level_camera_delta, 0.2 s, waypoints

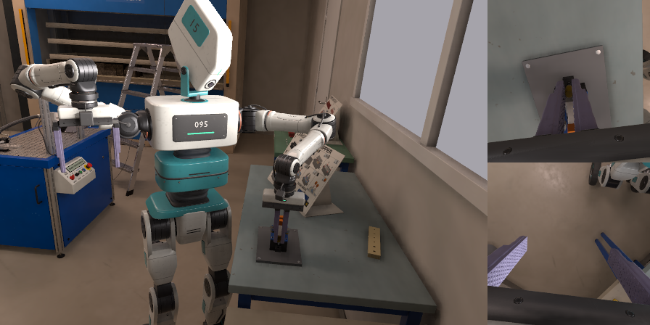R -413 353 906, 0 100 0, 90 0 43, 128. L 152 608 981, 0 100 1, -99 0 13, 12. Base. Camera 678, 2 33 94, 100 -6 0

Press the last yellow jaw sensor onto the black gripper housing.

R500500500 L501507499500500500488 B500500500
